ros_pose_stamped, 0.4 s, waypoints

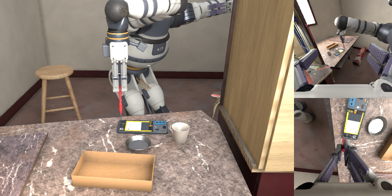R 341 -459 135, 0 0 -100, 81 -59 0, 5. L 348 88 327, -5 -100 -7, -99 6 -16, 120. Camera 972 -960 461, -65 64 -42, 70 71 1
right_pose: {position: {x: 0.3405, y: -0.4590, z: 0.1347}, orientation: {x: -0.892, y: -0.452, z: -0.001, w: 0.001}}
right_gripper: {position: 0.0054}
left_pose: {position: {x: 0.3479, y: 0.0882, z: 0.3273}, orientation: {x: 0.460, y: -0.568, z: 0.507, w: 0.457}}
left_gripper: {position: 0.1200}

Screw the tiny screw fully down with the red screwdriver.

right_pose: {position: {x: 0.3395, y: -0.4617, z: 0.1355}, orientation: {x: -0.612, y: -0.791, z: -0.001, w: 0.001}}
right_gripper: {position: 0.0070}
left_pose: {position: {x: 0.3478, y: 0.0882, z: 0.3274}, orientation: {x: 0.461, y: -0.568, z: 0.507, w: 0.456}}
